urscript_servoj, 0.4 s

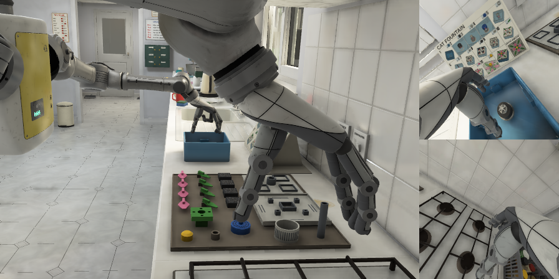R joints 66 108 -70 101 -88 48 -155, 547 -525 303, 0 0 -100, 98 -18 0, 104, tips 9 -10 133, 25 112 135, 6 113 135, -11 113 131. L joints 10 75 -13 90 69 -50 11, 593 653 113, 1 -1 -100, -100 -5 -1, 93, tips 9 6 134, 24 -109 136, 5 -98 136, -11 -44 71. Torso joints 851. Base. Camera 397 -886 479, 13 96 -25, 99 -13 3
servoj([1.1466, 1.8898, -1.2202, 1.7631, -1.5402, 0.8405, -2.7047]) # right
rq_move(0) # right
set_thumb([0.009, -0.010, 0.133]) # right
set_index([0.025, 0.112, 0.135]) # right
set_middle([0.006, 0.113, 0.135]) # right
set_ring([-0.011, 0.113, 0.131]) # right
servoj([0.1783, 1.3114, -0.2221, 1.5677, 1.2059, -0.8784, 0.2005]) # left
rq_move(26) # left
set_thumb([0.009, 0.006, 0.134]) # left
set_index([0.024, -0.109, 0.136]) # left
set_middle([0.005, -0.098, 0.136]) # left
set_ring([-0.011, -0.044, 0.071]) # left
set_torso([0.851])
set_base([0.000, 0.000, 0.0000])

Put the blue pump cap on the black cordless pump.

set_middle([0.007, 0.113, 0.135]) # right
servoj([0.1739, 1.3098, -0.2226, 1.5875, 1.1887, -0.8806, 0.2240]) # left
rq_move(3) # left
set_thumb([0.009, 0.007, 0.133]) # left
set_index([0.026, -0.111, 0.135]) # left
set_middle([0.007, -0.109, 0.135]) # left
set_ring([-0.011, -0.043, 0.071]) # left
set_base([0.000, 0.000, 0.0003])
